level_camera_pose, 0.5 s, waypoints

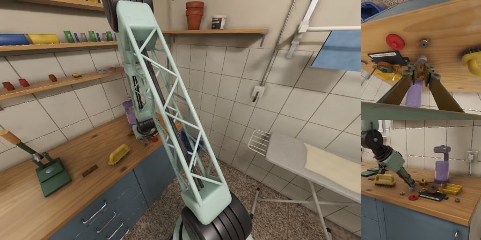R -311 665 710, -35 77 53, -83 0 -56, 20. Base. Camera 713, 0 58 81, 100 0 0
R422666427465577553417500444020 B500500500

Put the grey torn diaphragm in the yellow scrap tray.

R422659428465578553417500445024
